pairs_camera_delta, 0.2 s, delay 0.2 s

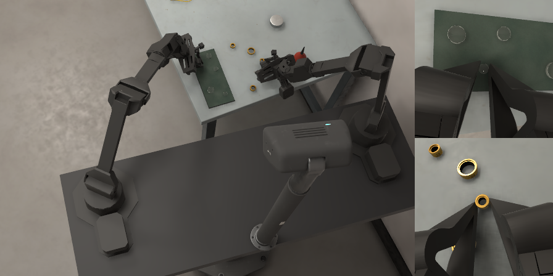R 209 -279 1959, -36 -32 88, 87 -46 18, 16. L -26 -269 1935, 45 29 84, 13 91 -39, 11. Camera 1705, 4 -38 -92

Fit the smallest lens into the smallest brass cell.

R: position x=-6 y=-2 z=-16 rotation rx=+2.3 ry=-2.9 rz=-13.5 grip=-3 | L: position x=+22 y=-1 z=-12 rotation rx=+0.2 ry=+2.1 rz=-0.8 grip=-2
